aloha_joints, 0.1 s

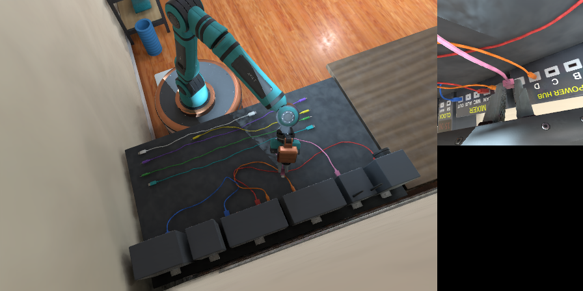R joints -48 9 106 -59 44 87, 672 479 75, 77 -4 -64, 5 100 -1, 15. Camera 1003 342 1133, -38 -11 -92, -3 99 -11
[-0.837, 0.163, 1.857, -1.022, 0.775, 1.521, 0.14]

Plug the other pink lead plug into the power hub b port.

[-0.846, 0.188, 1.834, -0.991, 0.603, 1.364, 0.00]
